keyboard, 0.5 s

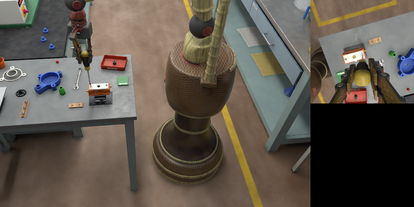R -300 846 1042, -2 100 -1, -99 -1 11, 31. Base. Camera 1974, 1 74 67, 100 -2 0

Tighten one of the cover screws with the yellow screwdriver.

> d6 r1 w4 i1 q64 x31
